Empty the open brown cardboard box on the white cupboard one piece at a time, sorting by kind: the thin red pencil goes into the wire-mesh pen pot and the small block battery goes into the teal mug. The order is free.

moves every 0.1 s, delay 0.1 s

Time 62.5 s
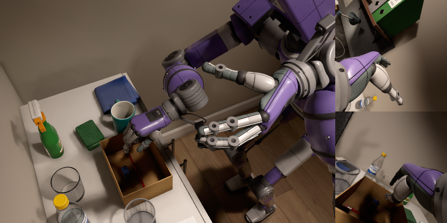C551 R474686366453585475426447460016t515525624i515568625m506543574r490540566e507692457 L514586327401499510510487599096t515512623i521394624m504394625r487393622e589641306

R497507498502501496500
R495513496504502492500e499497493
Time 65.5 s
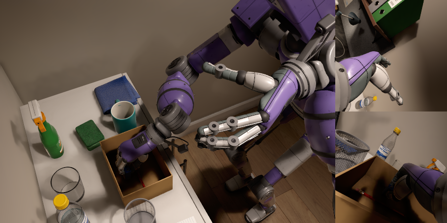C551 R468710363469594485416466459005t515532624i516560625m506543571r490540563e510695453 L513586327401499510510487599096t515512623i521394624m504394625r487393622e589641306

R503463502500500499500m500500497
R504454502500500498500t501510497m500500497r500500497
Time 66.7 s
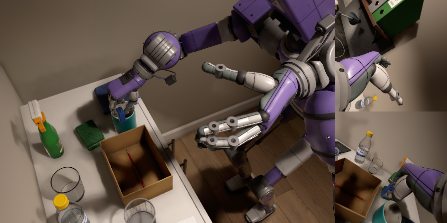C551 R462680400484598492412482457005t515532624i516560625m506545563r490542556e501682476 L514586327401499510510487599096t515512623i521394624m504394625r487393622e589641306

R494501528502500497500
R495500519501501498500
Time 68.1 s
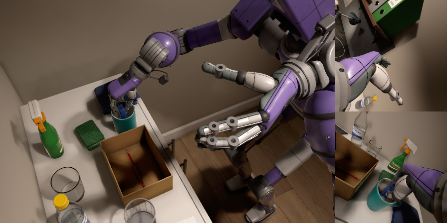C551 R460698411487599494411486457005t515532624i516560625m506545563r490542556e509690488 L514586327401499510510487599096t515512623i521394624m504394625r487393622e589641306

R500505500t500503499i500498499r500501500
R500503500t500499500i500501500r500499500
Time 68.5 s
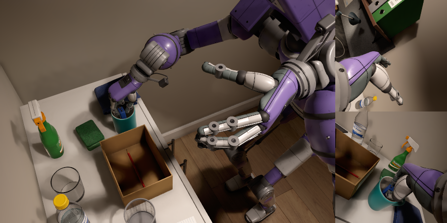C551 R460700411487599494411486457007t515531624i515562625m506545563r490542556e509691488 L514586327401499510510487599096t515512623i521394624m504394625r487393622e589641306

hold
Ri500501500m500500502r500500502
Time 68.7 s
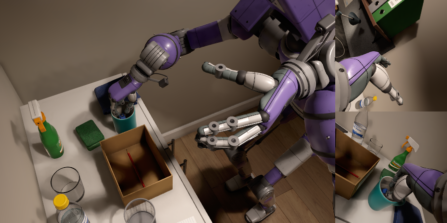C551 R460700411487599494411486457008t515531624i515562625m506545563r490542556e509691488 L514586327401499510510487599096t515512623i521394624m504394625r487393622e589641306

Rt500499500i500502500r500499505
R500493500m500499507r500499506
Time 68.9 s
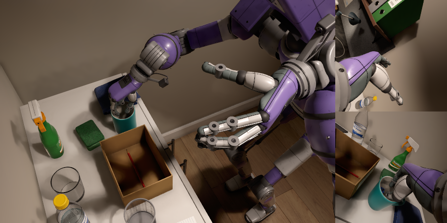C551 R460700411487599494411486457008t515531624i516563625m506545565r490542558e509691488 L514586327401499510510487599096t515512623i521394624m504394625r487393622e589641306

R500483500m500500505r500499506
R500475500m500501504r500499505
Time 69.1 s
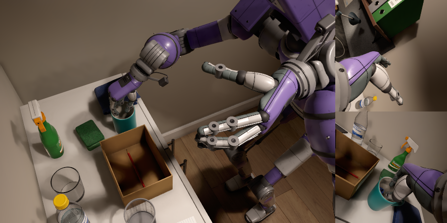C551 R460697411487599494411486457009t515530624i516564625m506544569r490541562e508689487 L513586327401499510510487599096t515512623i521394624m504394625r487393622e589641306

R500471500m500501503
R500478500r500500502
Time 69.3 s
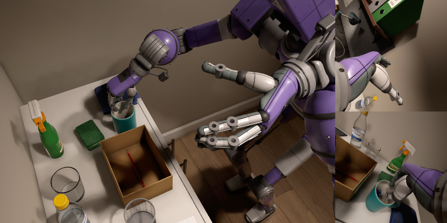C551 R460690411487599494411486457010t515530624i516564625m507545570r490540565e506687485 L514586327401499510510487599096t515512623i521394624m504394625r487393622e589641306

R500491500
R500498500m500500502r500500501
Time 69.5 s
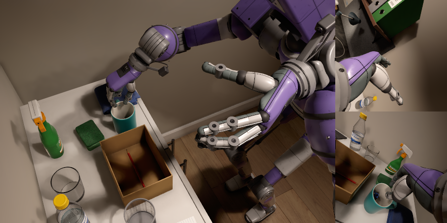C551 R460688411487599494411486457010t515530624i516564625m507545572r490540565e505686485 L514586327401499510510487599096t515512623i521394624m504394625r487393622e589641306

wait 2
Rt500498501i499503501m500499501
Rt500488502i499514502
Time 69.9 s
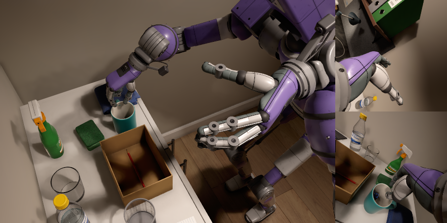C551 R460688411487599494411486457010t515530624i516564625m507545573r490540566e505686485 L514586327401499510510487599096t515512623i521394624m504394625r487393622e589641306

Rt500474502i499528501
Rt500465500i500532499
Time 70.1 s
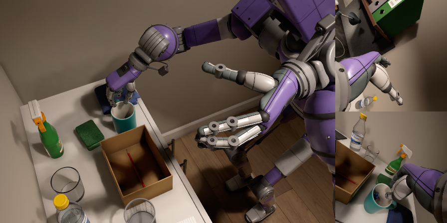C551 R460688411487599494411486457020t515523625i515573627m507544574r490540566e505686485 L514586327401499510510487599096t515512623i521394624m504394625r487393622e589641306

Rt500470497i501527496
hold
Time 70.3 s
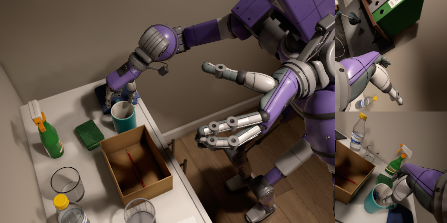C551 R460688411487599494411486457055t515500626i514596626m507544574r490540566e505686485 L514586327401499510510487599096t515512623i521394624m504394625r487393622e589641306

hold
hold
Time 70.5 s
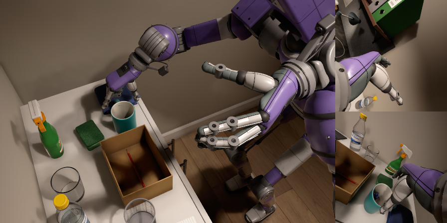C551 R460688411487599494411486457068t515490623i515602625m507544574r490540566e505686485 L514586327401499510510487599096t515512623i521394624m504394625r487393622e589641306

hold
R503500491500499499500t500508501i499497500
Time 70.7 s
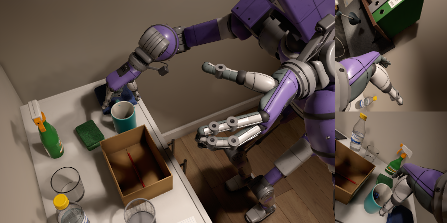C551 R460688411487599494411486457069t515488623i515602625m507544574r490540566e505686485 L514586327401499510510487599096t515512623i521394624m504394625r487393622e589641306

R505500480500499498500t500514501i499491500e494497484
R507500471500499496500t500514499i500490500
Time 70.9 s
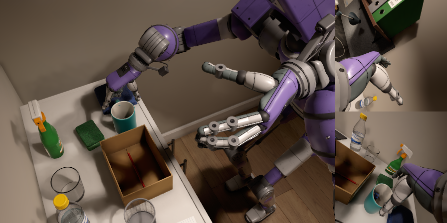C551 R461688408488599494411487456063t515493624i515598626m507544574r490540566e504685481 L514586327401499510510487599096t515512623i521394624m504394625r487393622e589641306

R509499465500499495500t500512494
R510499462500499496500t500512486i500492490
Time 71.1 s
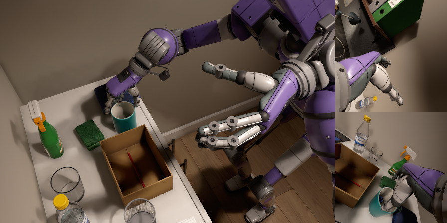C551 R463688402492599494411490455049t515503623i515591626m507544574r490540566e502685474 L513586327401499510510487599096t515512623i521394624m504394625r487393622e589641306

R510501460500499496500t501511485i501489484
R511505460500499495500t501509488i501490483
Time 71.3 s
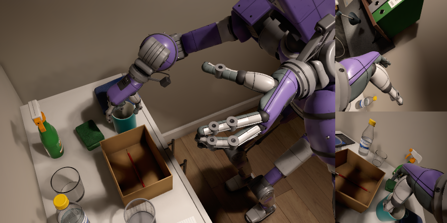C551 R465688393495600494411493455038t515511615i515585621m507544574r490540566e502684466 L514586327401499510510487599096t515512623i521394624m504394625r487393622e589641306

R510510461499499495500t501511494i501491490
R508520467499499496500t501510498i501490497
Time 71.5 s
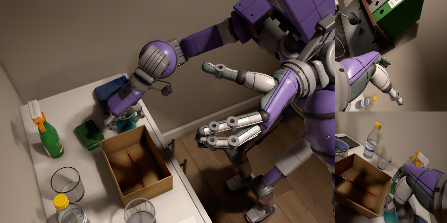C551 R468689384499600494411497454029t516517607i516578609m507544574r490540566e502684459 L514586327401499510510487599096t515512623i521394624m504394625r487393622e589641306

R507528475500499497500t501510500i501489500
R505533484t500499500i500499500
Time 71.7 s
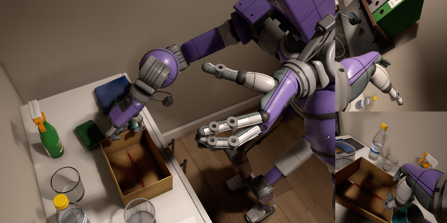C551 R469694378502600494411499454019t517524606i517571608m507544574r490540566e504686455 L514586326401499510510487599096t515512623i521394624m504394625r487393622e589641306

R502534491t500501499i500499499m500500498r500500498
R501529497t500497500i500497500m500500501r500500501
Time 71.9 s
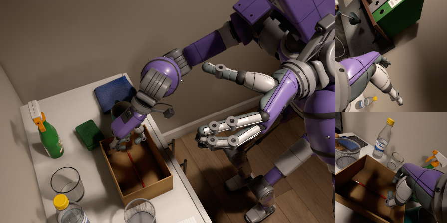C551 R470701375503600494412500453017t517525607i517569608m507544574r490540566e506689455 L514586326401499510510487599096t515512623i521394624m504394625r487393622e589641306

R500523500t500502500r500500501
R500516500t500504500r500500501e503505506
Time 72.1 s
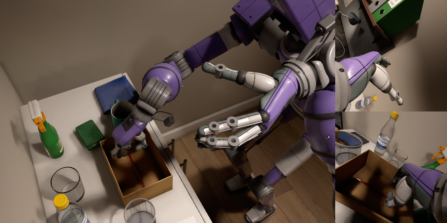C551 R470707374503600494412500453016t517524606i517567608m507544574r490540566e507692456 L514586327401499510510487599096t515512623i521394624m504394625r487393622e589641306

R500511500
Rt500500499i500498499
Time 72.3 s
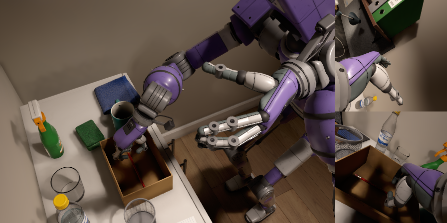C551 R470710374503600494412500453013t517527606i517566608m507544575r490540566e507692456 L514586327401499510510487599096t515512623i521394624m504394625r487393622e589641306

R500502501t501501499i501496498m500500498r500500498
Rt501500500i500499500m499500500r499500500
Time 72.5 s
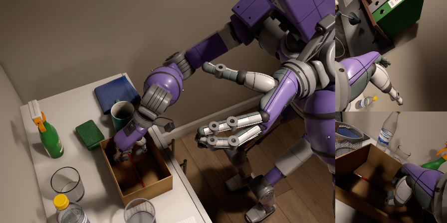C551 R470711374503600494412500453012t517527606i518565607m507544575r490540566e507693457 L514586327401499510510487599096t515512623i521394624m504394625r487393622e589641306

R500500500t500501500i500499500m500500499r500500499
R499501500t500501501i500502501m500500501r500500501
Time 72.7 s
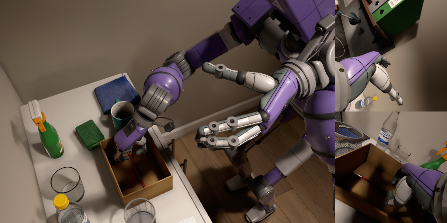C551 R470711374503600494412500453010t518528606i518563607m506543574r490540565e508693457 L514586327401499510510487599096t515512623i521394624m504394625r487393622e589641306

R498509499500499500500
R496517499
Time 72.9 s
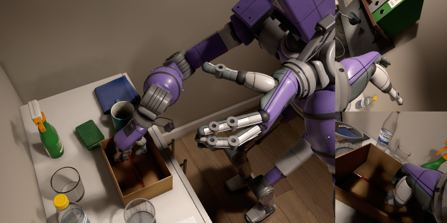C551 R470713374503600494412500453010t517529606i518564607m506543574r490540566e508693457 L514586327401499510510487599096t515512623i521394624m504394625r487393622e589641306

R496521500
R498519500t500503500i500497500
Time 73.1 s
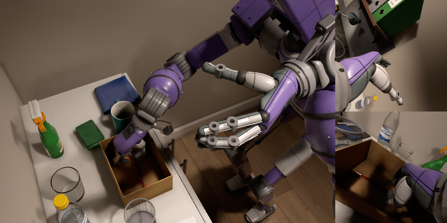C551 R469717374503600494412500452010t518529607i518565608m506543574r490540566e509695457 L513586327401499510510487599096t515512623i521394624m504394625r487393622e589641306

R499514500t500505500i500495500
R500509500
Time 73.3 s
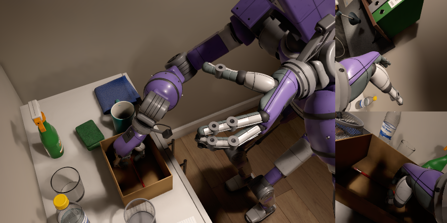C551 R469720374503600494412500453006t518531607i518562608m506543574r490540566e510696458 L514586327401499510510487599096t515512623i521394624m504394625r487393622e589641306

R500505500t500503500i500495500
Ri501495500
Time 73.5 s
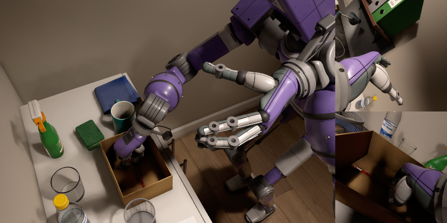C551 R469721374503600494412500452003t518534607i518560608m506543574r490540566e510696458 L514586327401499510510487599096t515512623i521394624m504394625r487393622e589641306

Rt500501500i501495500
Rt500502500i501495500
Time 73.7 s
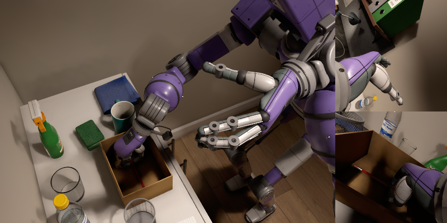C551 R469721374503600494412500452001t518534606i519557608m506543574r490540566e510696458 L514586327401499510510487599096t515512623i521394624m504394625r487393622e589641306

Rt500503500i500495500
Rt500503500i500496500
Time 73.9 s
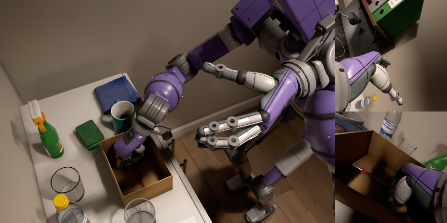C551 R469721374503600494412500452000t518535607i519554608m506543574r490540566e510696458 L514586327401499510510487599096t515512623i521394624m504394625r487393622e589641306

R500499500t500500499i500499499
R500494500t500502498i500498498m500500498r500500498
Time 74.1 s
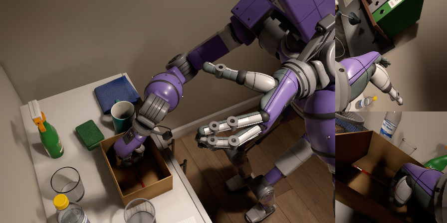C551 R469721374503600494412500453000t518536607i519554608m506543574r490540566e510696458 L514586327401499510510487599096t515512623i521394624m504394625r487393622e589641306

R500486500500499500500i501497498m500500497r500500497
R501475499t501504498i501496498m500500497
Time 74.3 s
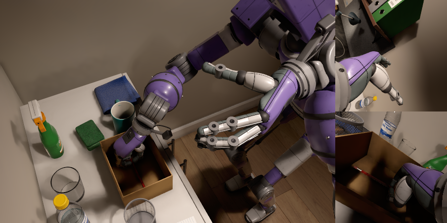C551 R469719374503600494412500452000t518536606i519553607m507544573r490540564e509695458 L513586327401499510510487599096t515512623i521394624m504394625r487393622e589641306

R500466500500499501500m500500497r500500497
R500456499502496503500m500500497r500500497
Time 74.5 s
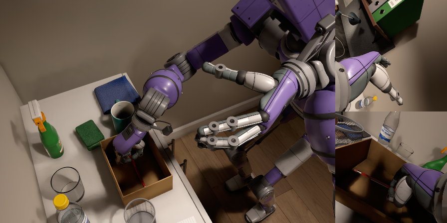C551 R469712374502600494413499452000t518536606i519553607m507544571r490540563e508693457 L514586327401499510510487599096t515512623i521394624m504394625r487393622e589641306

R501449499504493506500t500503499m500500497e484472492
R502446498505492508500m500500497r500501497
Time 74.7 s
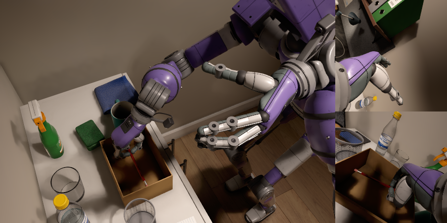C551 R469701374498600497415497447000t518536606i519553607m507544569r490540561e504687455 L513586327401499510510487599096t515512623i521394624m504394625r487393622e589641306

R502444496506491509500m500500497
R502451490507489510500
